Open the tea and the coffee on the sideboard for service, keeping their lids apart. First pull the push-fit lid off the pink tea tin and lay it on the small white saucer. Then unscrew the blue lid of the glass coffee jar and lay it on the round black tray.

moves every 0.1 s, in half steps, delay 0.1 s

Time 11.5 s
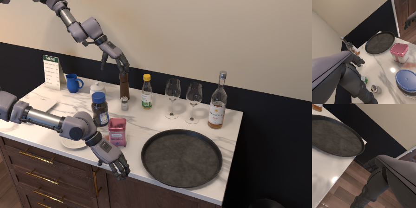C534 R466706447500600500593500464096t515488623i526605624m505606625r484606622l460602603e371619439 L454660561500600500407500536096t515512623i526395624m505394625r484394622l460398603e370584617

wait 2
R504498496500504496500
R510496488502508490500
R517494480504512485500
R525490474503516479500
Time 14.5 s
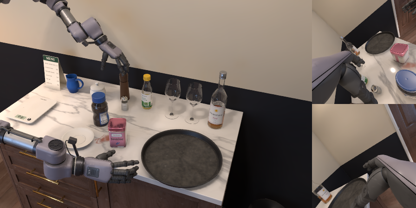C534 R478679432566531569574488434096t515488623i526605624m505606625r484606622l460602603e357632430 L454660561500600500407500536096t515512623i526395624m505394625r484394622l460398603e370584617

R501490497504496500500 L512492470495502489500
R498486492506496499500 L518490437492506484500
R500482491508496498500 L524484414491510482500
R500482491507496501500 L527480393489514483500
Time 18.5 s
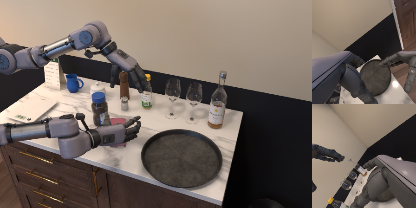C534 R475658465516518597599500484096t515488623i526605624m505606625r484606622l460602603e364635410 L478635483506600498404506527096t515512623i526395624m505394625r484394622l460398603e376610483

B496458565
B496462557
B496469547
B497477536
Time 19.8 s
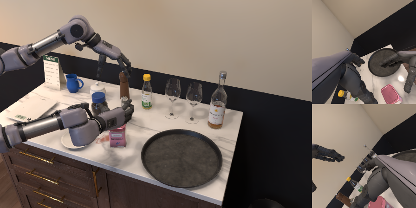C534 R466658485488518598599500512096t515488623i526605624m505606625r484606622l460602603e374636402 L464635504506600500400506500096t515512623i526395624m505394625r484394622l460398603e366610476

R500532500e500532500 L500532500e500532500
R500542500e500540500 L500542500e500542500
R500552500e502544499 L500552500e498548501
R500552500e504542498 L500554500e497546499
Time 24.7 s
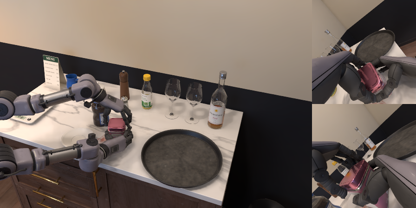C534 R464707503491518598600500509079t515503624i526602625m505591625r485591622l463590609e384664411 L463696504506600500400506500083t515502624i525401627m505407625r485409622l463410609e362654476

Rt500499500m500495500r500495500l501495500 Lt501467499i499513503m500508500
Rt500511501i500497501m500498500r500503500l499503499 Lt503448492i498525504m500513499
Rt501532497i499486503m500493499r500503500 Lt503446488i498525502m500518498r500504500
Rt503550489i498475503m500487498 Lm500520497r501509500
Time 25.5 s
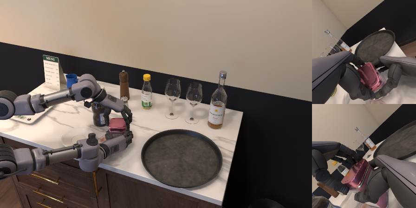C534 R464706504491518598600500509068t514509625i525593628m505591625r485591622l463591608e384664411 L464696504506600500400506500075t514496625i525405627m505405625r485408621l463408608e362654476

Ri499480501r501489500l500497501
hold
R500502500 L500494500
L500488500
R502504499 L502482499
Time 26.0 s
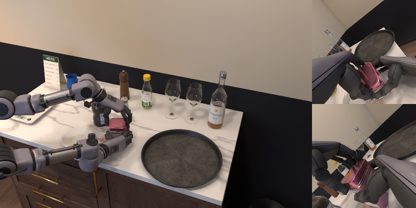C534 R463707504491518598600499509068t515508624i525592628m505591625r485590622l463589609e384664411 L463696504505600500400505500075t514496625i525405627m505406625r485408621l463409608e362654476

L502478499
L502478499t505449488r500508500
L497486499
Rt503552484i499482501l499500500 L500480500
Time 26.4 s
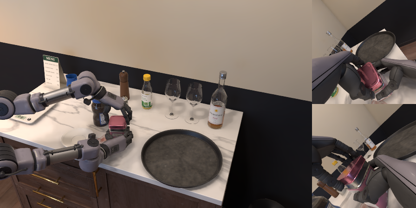C534 R464707504491517598600499509068t516508624i525592628m505590625r485589622l463589609e385663411 L464692504506600500400506500075t515496625i525405627m505406625r485408621l463409608e363654476

L500476500t505449488r500506501
L500476500
Ri499482501l499498501 L500480500
Ri499482501l499498501 L500486500r500509500
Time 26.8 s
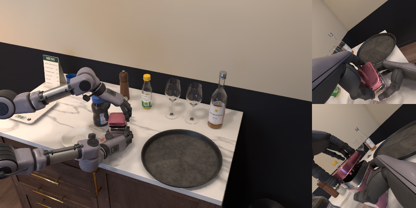C534 R464707504491517598600500509068t516508625i525592628m505590625r485589622l463589609e385663411 L463688504506600500400506500075t515496625i525405627m505406625r485408622l463409608e363653476

Ri499482501l499498501
Ri499482501l499499500
Ri500482501r501490500l499499500
Rt501540491i500486501m500484498r501492500l499500500
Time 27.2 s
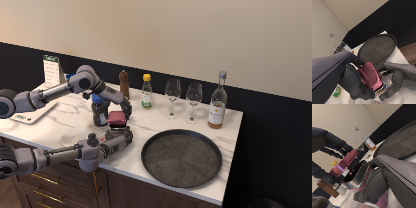C534 R464707504491518598600500509068t516508625i525592628m505590625r485589622l463588609e385663411 L463686504506600500400506500075t516496625i525405627m505406625r485408622l463409608e364653476

Rt500514499i500495501m500494500r500497500 L500494500r500507500
Rt500499500i500501500m500500501r500501500 L500488500
R499502498m500501500l500501500 L502484499
Rt500501500i500501500m500501500r500501500 L500486500
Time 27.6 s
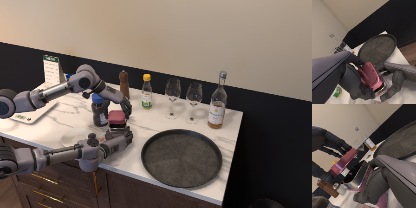C534 R464707504491518598600499509071t516506624i525593628m505591626r485590622l463589609e385663411 L463685504506600500400506500075t516496625i525405627m505406625r485408622l463409608e364652476

R499500498t500501500i500501500m500501500r500501500l500501500 L500488500
Rt500499500i500503500m500503500r500503500l499503499 L500490500
Rt500496500i501506499m500506500r499507500l499506497 L500494500
Rt500492500i501509498m500509500r499510500l498508497 L496496502500502500500
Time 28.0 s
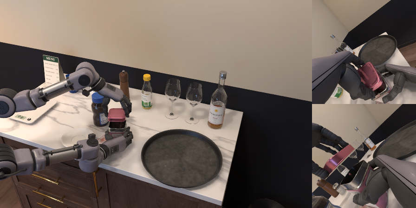C534 R464707503491518598600500509075t516504624i525596627m505592626r485591622l463590609e384664411 L464682504506600500400506500075t516496625i525405627m505406625r485408622l463409608e364652476

R499500498t500487499i501510497m500511500r499510500l498508496 L492496502499502503500
R501498497t500487498i501506498m500509499r499508500l498509495 L490498503499504503500t503449488i499523502
R503494487r499506500 L488496504499506503500
R505490473502498499500t500496499m500502500 L484496504499508503500
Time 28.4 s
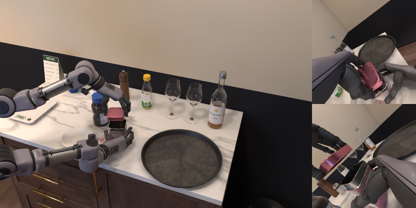C534 R464707503491518598600500509096t516492624i526605624m505604626r484603622l461597606e384664411 L462681504505600499400505502075t516496625i525405627m505406625r485408622l463409608e364652476

R505484453 L478496504497510504500
R507476438 L467498505496514506500
R505472435500502500500 L432500511495524507500
R504472440 L398506511493532508500
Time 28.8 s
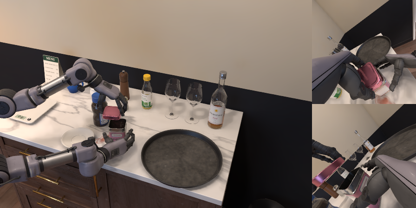C534 R465703494490517598599500510096t515488623i526606624m505606626r484607622l461599605e378671406 L457680505502600498400502510076t516496625i525405627m505406625r485408622l463409608e363654478

R501466444502496504500 L382526505493526504500
R498460447504490504500 L387550498493514499500
R497460454504490504500 L397576495497510495500
R495464462504492503500 L406592500504510494500
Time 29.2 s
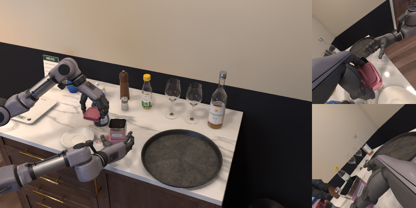C534 R465696482487516598599501513096t515488623i526606624m505606626r484607622l461599605e373677399 L435685506500600493404501526076t516496625i525405627m505406625r485408622l463409608e350668480

R494466470503502501500 L420596502505512493500
R497466468501508497500 L434596502508512494500
R491470469498510496500 L462582501
R488470468497508495500 L485572501502502499500
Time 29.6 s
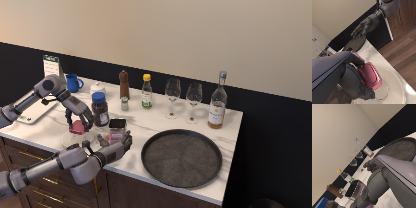C534 R464689474487515598599502513096t515488623i526606624m505606626r484607622l461599605e369680395 L418705507505600497406506534076t516496625i525405627m505406625r485408622l463409608e330681477

R488478475498504496500 L498552501
R489486483497500499500 L500538500
R496494491 L500520500
Lt502449488i499523502m500521498
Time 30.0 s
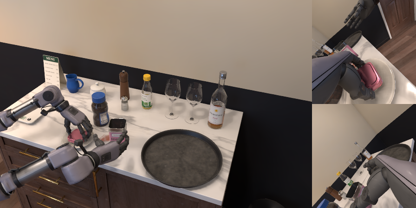C534 R461684469491517598600500509096t515488623i526606624m505606626r484607622l461599605e364682393 L416717507505600498407506535076t516496625i525405627m505406625r485408622l463409608e325683477

R500500500
Li499523502
Li499524502
Li499524502
Li499524502
Li499523502
Li499523502
Li499523502
Li499523502
Lt503450488i499523502
Li499523502
Li499523502
Li499523502
Li499523501
Li499523501
hold
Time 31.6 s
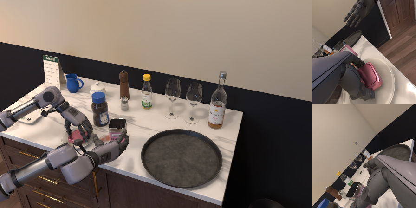C534 R461684468491517598600500509096t515488623i526606624m505606626r484607622l461600604e364683393 L416717507505600498407506535076t515496625i525405627m505406625r485408622l463409608e325683477

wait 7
Li499522502
hold
hold
Li499523501r500508501
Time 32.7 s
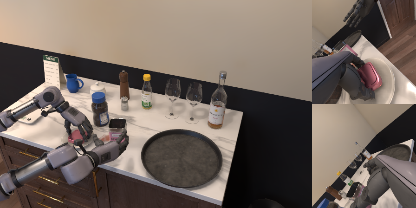C534 R461684468491517598600500509096t515488623i526606624m505606626r484607622l461600604e364683393 L416717507505600498407506535076t515496625i525405627m505406625r485408622l463409608e325683477

Li499523501
Li499523501
Li499522501r500509500
Li499522502
Li499522502
Li499522502
Li499523501
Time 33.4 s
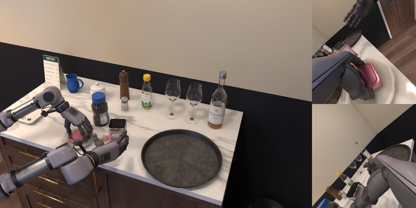C534 R461684468491517598600500509096t515488623i526606624m505606626r484607622l461601604e364683393 L416717507505600498407506535076t515496625i525405627m505406625r485408622l463409608e325683477

Li499523501
Li499522501
Li499522501
Li499522502
Li499522502
Li499522501
Li499523501
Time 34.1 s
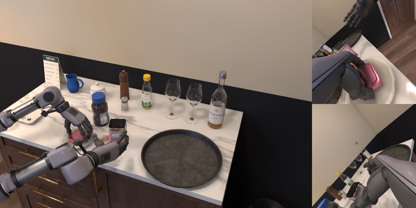C534 R461684468491517598600500509096t515488623i526606624m505606626r484607622l461601604e364683393 L416717507505600498407506535076t515496625i525405627m505406625r485408622l463409608e325683477

Li499522501
Li499522501
Li499522501
Li499522502
Li499521502
Li499522501
Li499522501
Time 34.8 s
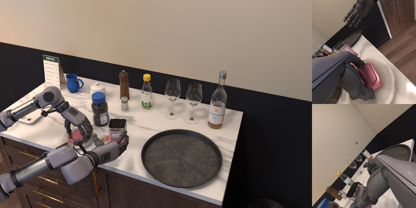C534 R461684468491517598600500509096t515488623i526606624m505606626r484607622l461601604e364683393 L416717507505600498407506535076t515496625i525405627m505406625r485408622l463409608e325683477

Li499522501
Li499522501r500508500
Li499521502
Li499521502
Li499522501
Li499522501
Li499522501
Li499522501
Li499521502
Lt503455492i499519502m500519499r500507501
Lt501479499i500509501m500509500r500503500
L499502498t500501500i500501500m500501500r500501500
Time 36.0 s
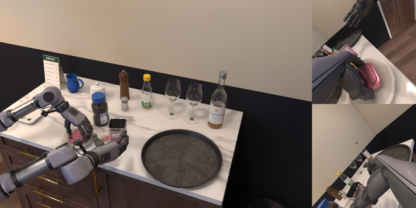C534 R461684468491517598600500509096t515488623i526606624m505606626r484607622l461601604e364683393 L416717507505600498407506535076t515496625i525405627m505406625r485408622l463409608e325683477

R500498500 Li500501500m500499500r500499500l500499500
Li500499500
L498500501t500499500i500499500m500499500r500498500l500498499
R500500500 Lt500501500i500498500m500498500r500498500l499498499
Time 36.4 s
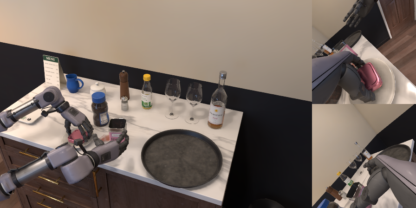C534 R462683468491517598600500509096t515488623i526606624m505606626r484607622l461601604e364682393 L416717507505600498407506535080t515499625i525404627m505404625r485407622l462408608e325683477

R503498501499500498500 L500492500t500506500i500497499m500494500r499494500l499494497
R504494503 L500480500t501513499i501494499m500490500r499491500l498493497
R508486503496500500500 L502462499t501514498i501494498r499489500l498493497
R513476507494500501500 L502446499t501508498l498493497
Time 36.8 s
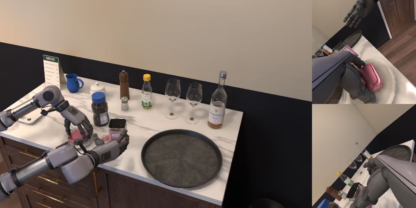C534 R462683469491518598600499509096t515488623i526606624m505606626r484607622l461601604e364682393 L416715507505600498407506535090t515505625i525402627m505398626r485401622l462406607e326683477

R520464508494500501500 L513426498497498495500i500497499l499494497
R523456511492500502500 L530412496492496488500i500498500
R523452511492502502500 L547404490486494480500
R521458510494502501500 L556406488482492473500
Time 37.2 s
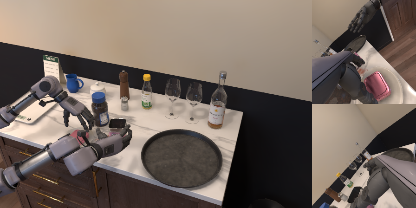C534 R466676470491523597600501510096t515488623i526606624m505606626r484607622l461601604e368680397 L419701506509599496406510534096t515512623i526395625m505393625r484393622l460399604e330681477

R518456509491502500500 L557410485481490471500
R523444511488502499500 L555414484481490471500
R526440512488500499500 L546428488486492476500
R522452509491500500500 L535444494490494480500
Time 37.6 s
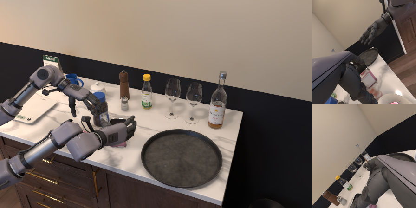C534 R470666472492529595600502508096t515488623i526606624m505606626r484607622l461601604e374675402 L432681502529594484409533525096t515512623i526396625m505393625r484393622l460398603e336678479

R511472504494502501500 L520466495493498486500
R503488501 L508486498
hold
hold
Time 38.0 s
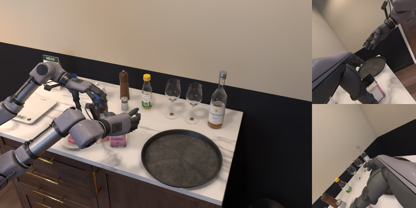C534 R473659473492534594600502507096t515488623i526606624m505606626r484607622l461601604e378672405 L437672501539590480412543521096t515512623i526396625m505393625r484393622l460398603e338677479

hold
hold
B500499503
B501496511
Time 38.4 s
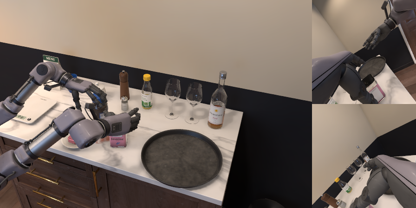C534 R473659473492534594600502507096t515488623i526606624m505606626r484607622l461601604e378672405 L437672501539590480412543521096t515512623i526396625m505393625r484393622l460398603e338677479

B503491523
B504485535
B505481545
B506478555
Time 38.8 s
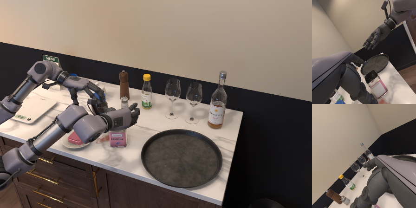C534 R471659482485534593599502515096t515488623i526606624m505606626r484607622l461601604e381672406 L433672508541590483411543514096t515512623i526396625m505393625r484393622l460398603e336677478

B508474563
R501500502 B509472569
B510470575
B510468580
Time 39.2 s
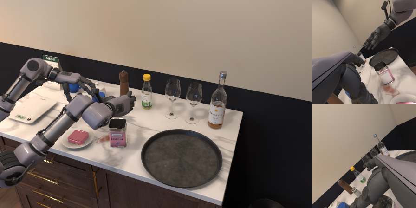C534 R464659504468534589594502533096t515488623i526606624m505606626r484607622l461601604e389672412 L422672521543590491410543497096t515512623i526396625m505393625r484393622l460398603e333677475

L500500500 B510467580
B510467581
B510468579
B510470576
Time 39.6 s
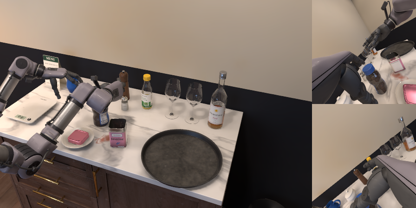C534 R450659528448534578584502555096t515488623i526606624m505606626r484607622l461601604e398672421 L404673535544590501413543475096t515512623i526396625m505393625r484393622l460398603e329677469

B509472570
B508475562
B506478554
B505482544
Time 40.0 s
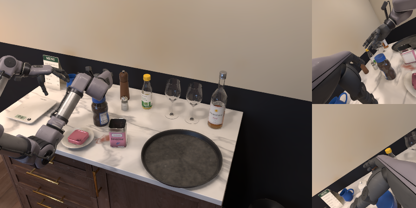C534 R433659546433534567571502570096t515488623i526606624m505606626r484607622l461601604e405672431 L387672544543590510420543459096t515512623i526396625m505393625r484393622l460398603e326677463

B504486535
B503491524
B501495512
hold
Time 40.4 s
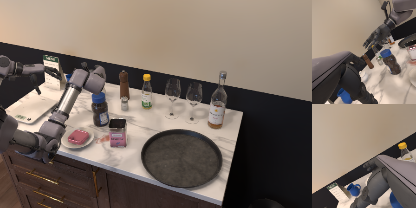C534 R424659553427534560564502576096t515488623i526606624m505606626r484607622l461601604e407672437 L379672547542590514424543451096t515512623i526396625m505393625r484393622l460398603e325677460

hold
hold
hold
hold
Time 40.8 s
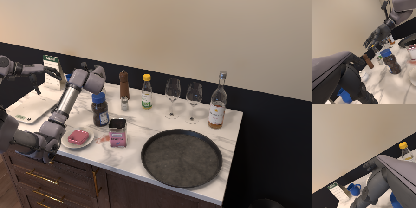C534 R424659553427534560564502576096t515488623i526606624m505606626r484607622l461601604e407672437 L379672546542590514424543451096t515512623i526396625m505393625r484393622l460398603e326677460

hold
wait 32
R502500508487504496500t500505502i500495501m500497500r500496500l500498501 L511508504490500494500
R504500516473508491500m500495500r500495500 L521516507478498487500
R507494523462514487500 L529520510468496480500
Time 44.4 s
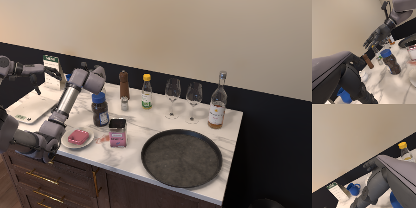C534 R424660553428537559565504576096t515488623i526605625m505606626r484606622l461600604e406671438 L380673546543589511425543450096t515512623i526396625m505393625r484393622l460398603e325676460

R512496519455520486500 L534524510459494476500
R519494511447526484500 L538528508454492474500
R523492502446532482500 L541528506451490473500
R530490492446536482500 L544528503450490471500
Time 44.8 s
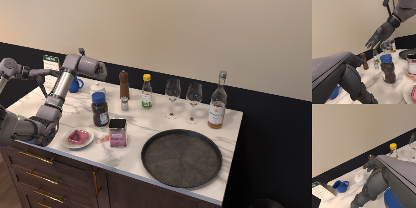C534 R428660557441561553576520562094t516493625i525601625m505601626r484602622l461598605e403660449 L387678547557581489433538435096t515512623i526396625m505393625r484393622l460398603e324675465

R533496481447538479500 L545528500450488471500
R537504475450536480500 L547528497454486474500
R536516469448538481500 L555530490454484474500
R524528468448540481500 L557534494457480472500
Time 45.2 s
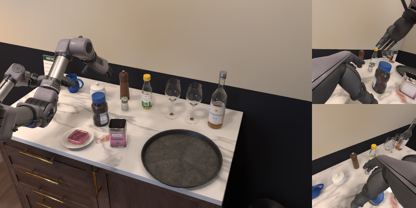C534 R435660553463585538592527530094t516493625i525601625m505601626r484602622l461598605e402648458 L398683547573560468446522419096t516512623i526396625m505393625r484393622l460398603e325673466

R509538469451538482500 L557538498460476473500
R496544469457536481500 L554542505467474474500
R489544470462532483500 L554540505473476478500
R489538479473522487500 L550536502483482484500
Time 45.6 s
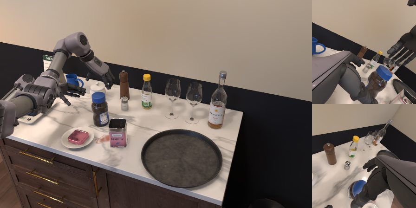C534 R439667545482597514598519494094t516493625i525601625m505601626r484602622l461598605e401637464 L410690546588534466462506408096t516512623i526396625m505393625r484393622l460398603e330673463

R496530487486512489500 L547528501491490491500
R499518494493504495500 L531516500496496496500
L513506500499498498500
hold
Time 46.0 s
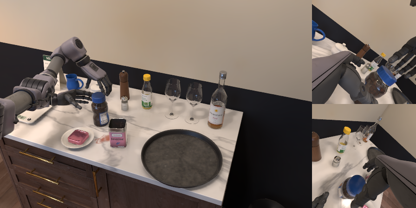C534 R438674541491600502598510481094t516493625i525601625m505601626r484602622l461598605e400633465 L420695546593523471471500404096t516512623i526396625m505393625r484393622l460398603e334671464

R500502500
hold
hold
hold
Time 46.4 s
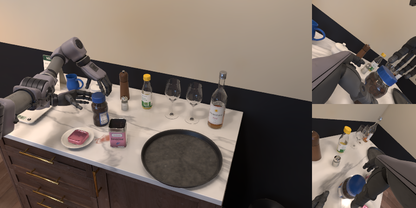C534 R438674541490600502598510481094t516493625i525601625m505601626r484602622l461598605e400633466 L420695546593523472471500404096t515512623i526396625m505393625r484393622l460398603e334671464

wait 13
R497516499t499502500i500496500m500498500r500498500l501497501 L515508495
R495534498t499504500i500495500m500496500r500496500 L532516488
R496540497m500496500 L547524483
R497536499t500504501i500498501m500499500r500496500 L555528481
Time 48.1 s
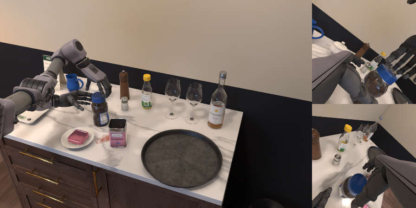C534 R437677541490600502598510481089t515495625i525597625m505600626r484600622l462593607e400634465 L423697545593523472471500404096t515512623i526396625m505393625r484393622l460398603e336670464

R500530500t501516502i499492501m500496500 L550526484
R500526500t500501500i500499500m500500499 L540520487
R500514500t500509500i500495500m500497500 L531516491
R500504500t500515499i500493500m500495500 L524512495
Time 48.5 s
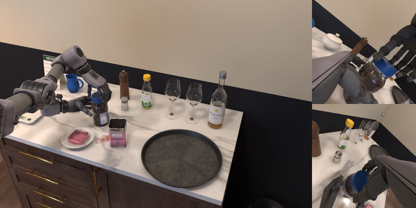C534 R437684541490600501598510481073t515505626i525591626m505596625r485596622l463591608e400635465 L433702542593523472471500404096t515512623i526396625m505393625r484393622l460398603e341664467

Rt500494498i500504499m500500501 L513506498
Rt500489499m500502500
Rt500484498
Rt500493499i500503500
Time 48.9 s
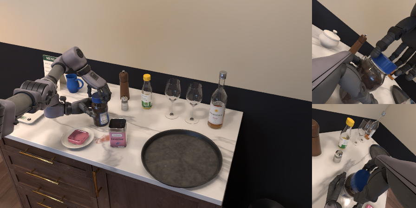C534 R437685541490600502598510481076t515503625i525594625m505595626r485596622l463591608e400636464 L437704541593523472471500404096t516512623i526396625m505393625r484393622l460398603e342662469

Rt500498500
Rt500501500
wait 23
Rt500505500i500496500m500497500r500497500l501496501 Lt499490502i500503501m500504500r500504500l501503501
Rt500506500i500495500m500495500r500496500l501494501 Lt499489502i500505501m500505500r500505500l501504502
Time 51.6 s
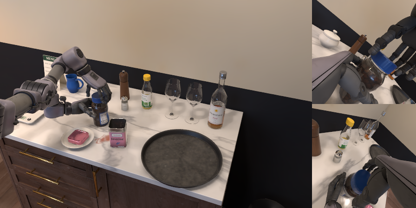C534 R437685541490600502598510481084t515497624i525596625m505597625r485596622l463591608e400636464 L437704541593523472471500404096t515512623i526396625m505393625r484393622l460398603e342662469

Rt500506500i500495500r500496500 Lt500490501i500504500m500505500
Rt500506500i500495500m500495500r500496500l500498499 Lt500494500m500505500r500504500
Rt500506500i500495500m500495500r500496500 Lt500495500i500503499m500505500r500504500
Rt500506500i500495500m500495500r500496500 Lt500494500i500504500m500505500r500504500
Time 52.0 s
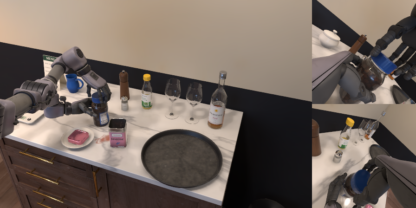C534 R437685541490600502598510481070t515505624i524590625m505591625r485591622l464583611e400636464 L437704541593523472471500404085t515500624i525401625m505400625r484400622l461401605e342662469

Rt500505500i500495500m500495500r500496500l500498499 Lt500493500i499505500m500505500r500504500l499497498
Rt500505500i500495500m500495500r500495500l501495500 Lt500494500i499505500m500505500r500504500
Rt500505500i500500501m500499500l501494500 Lt500499500i500505500m500505500r500505500
Rt501519498i499491500m500496499r501494500l500501500 L501500502i500501500m500505500r500504500
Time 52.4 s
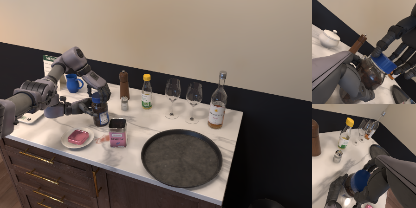C534 R437685541490600502598510481062t515509624i524586625m505586626r486586622l465580609e400636464 L437704541593523472471500404074t515495624i525407625m505406625r485405622l461399603e343662469

Rt502538491i498480498m500490498 Lm500505500r500505500
Rt505551483i498470495m500484497 Li500499500m500505500r500505500
Rt505549483 Lm500505500r500505500
Rt506549482i497468494m500481497r500498500l500498500 Lt501488501i500506501m500502500r500505500l504516507
